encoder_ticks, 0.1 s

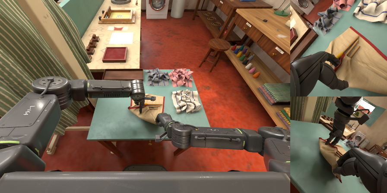R joints 38 48 -89 132 -5 -69 88, 362 -69 862, 11 20 -97, 97 17 14, 0, tips 13 34 105, 20 41 105, 5 41 106, -9 36 47, -18 35 42. L joints 72 22 -102 94 58 -69 76, 459 22 848, -40 3 -91, -91 8 40, 49, tips 13 -9 105, 20 -70 106, 5 -71 105, -8 -34 55, -18 -33 50. Torso joints 780. Base. Head 0 54. Camera 126 -1 1440, 58 0 -82, 0 -100 0
2478,2594,1038,3555,1986,1259,3055,0,13,34,105,20,41,105,5,41,106,-9,36,47,-18,35,42,2864,2299,891,3116,2705,1259,2909,49,13,-9,105,20,-70,106,5,-71,105,-8,-34,55,-18,-33,50,780,0,0,2048,2048,2668

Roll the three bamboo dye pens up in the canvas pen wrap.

2477,2593,1037,3554,1985,1260,3055,0,14,50,100,18,35,103,5,34,102,-9,36,47,-18,34,43,2870,2277,884,3095,2713,1264,2912,50,13,-8,105,20,-70,106,5,-71,106,-8,-34,55,-18,-33,50,781,0,0,2048,2050,2667
